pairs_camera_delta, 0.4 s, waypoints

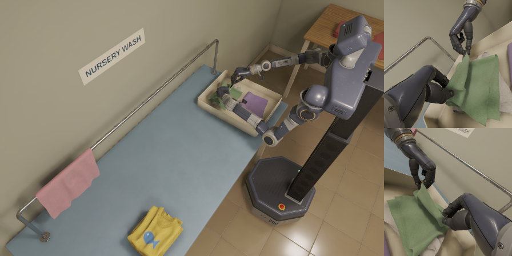R 289 -316 1916, -49 56 67, -87 -25 -43, 0, tips 16 40 125, 25 51 126, 6 50 126, -10 43 56, -22 42 51. L 198 -216 1851, -21 17 96, 5 99 -16, 0, tips 17 -38 125, 25 -52 126, 7 -50 126, -10 -43 56, -22 -42 51. Base. Camera 2218, 3 -61 -79

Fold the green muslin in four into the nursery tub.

R: position x=+28 y=+32 z=+9 rotation rx=-0.3 ry=-4.1 rz=-1.1 thumb thumb_x=+1 thumb_y=+18 thumb_z=-7 index index_x=-3 index_y=-9 index_z=-4 middle middle_x=+0 middle_y=-8 middle_z=-5 ring ring_x=-1 ring_y=+0 ring_z=+0 little little_x=+1 little_y=-1 little_z=+1 | L: position x=+19 y=+27 z=+10 rotation rx=+2.2 ry=-0.2 rz=+0.9 thumb thumb_x=+0 thumb_y=-17 thumb_z=-7 index index_x=-4 index_y=+13 index_z=-5 middle middle_x=-1 middle_y=+9 middle_z=-4 ring ring_x=+0 ring_y=+0 ring_z=+0 little little_x=+0 little_y=+0 little_z=+0 | base forward=+0 left=+0 turn_left=+0.0
